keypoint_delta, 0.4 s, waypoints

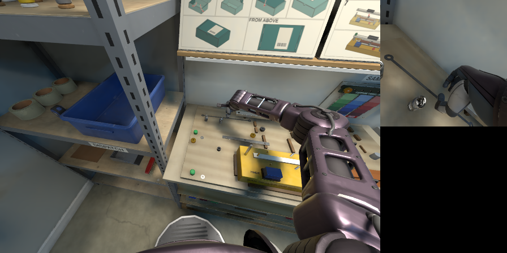R 209 499 529, 0 100 0, 16 0 99, 7, tips 14 25 91, 15 54 91, 5 36 62, -8 34 55, -18 33 50. Base. Camera 546, 0 75 66, 100 0 0

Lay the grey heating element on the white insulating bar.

R500532499501501507500501498t500499499i499500500m500500499r500500499l500500500 B500500500
